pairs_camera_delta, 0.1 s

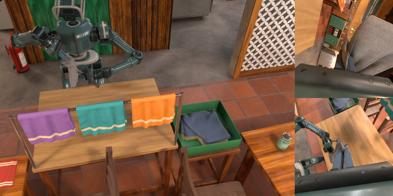R -481 -238 1643, 61 58 54, -1 68 -73, 5. L -486 -131 1884, -97 20 -13, -1 -59 -81, 4. Base. Camera 2242, 1 -72 -69

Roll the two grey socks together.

R: position x=+3 y=+10 z=-2 rotation rx=+0.2 ry=-0.9 rz=-1.9 grip=-5 | L: position x=+0 y=-2 z=-2 rotation rx=-9.1 ry=+0.9 rz=+0.4 grip=-1 | base forward=+0 left=+0 turn_left=+0.0
